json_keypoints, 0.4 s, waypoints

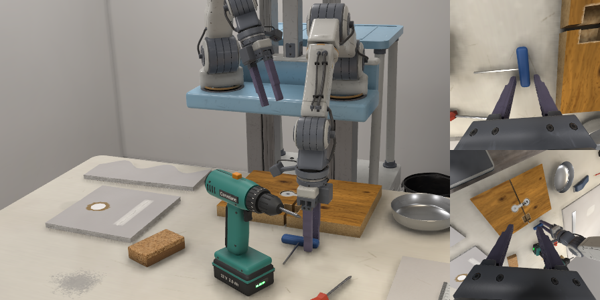R 583 87 260, 21 37 -91, 45 78 43, 50. L 803 255 15, 0 -1 -100, -100 2 0, 38. Camera 1993 623 679, -85 -40 -34, -41 91 -5
{"right": {"points": [557.6, 42.2, 369.1, 567.0, 59.0, 245.5, 598.7, 114.1, 275.4]}, "left": {"points": [802.9, 255.9, 135.1, 773.8, 255.6, 15.1, 832.0, 254.6, 15.1]}}

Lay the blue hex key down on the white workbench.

{"left": {"points": [802.4, 255.1, 142.7, 767.3, 255.1, 22.7, 837.2, 254.0, 22.7]}}
